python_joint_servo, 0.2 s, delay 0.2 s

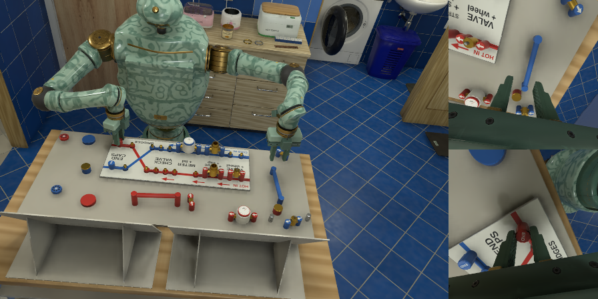R joints 75 35 -68 128 -156 137 141, 382 -124 55, 0 1 -100, -96 28 0, 24. L joints 121 67 -101 82 138 -123 64, 511 478 173, -1 1 -100, -12 99 1, 34. Torso joints 255. Base. Camera 1434 226 1045, -73 5 -68, -4 99 11
right.servo_j([1.300, 0.618, -1.179, 2.241, -2.715, 2.389, 2.467])
right.gripper.move(0.024)
left.servo_j([2.104, 1.176, -1.754, 1.433, 2.414, -2.140, 1.114])
left.gripper.move(0.034)
torso.move(0.255)
base.move(0.000, 0.000, 0.000)

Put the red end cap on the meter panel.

right.servo_j([1.307, 0.621, -1.186, 2.240, -2.704, 2.378, 2.480])
right.gripper.move(0.035)
left.servo_j([2.105, 1.176, -1.754, 1.432, 2.415, -2.141, 1.114])
